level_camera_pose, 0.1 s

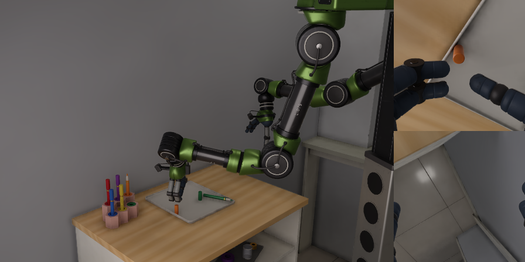R 271 630 1856, -23 95 22, -38 -30 88, 126, tips 0 -75 146, 12 73 147, -12 73 147. L -61 715 1435, 0 100 0, 30 0 95, 19, tips 0 19 129, 12 -18 130, -12 -17 131. Base. Camera 781, 0 31 95, 100 -1 0
R568658714477595522462470588126t500500500i500500500m500500500 L485679609500600500530500595019t500500500i500500500m500500500 B500500500

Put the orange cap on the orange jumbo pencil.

L485680609500600500530500595019m500501500
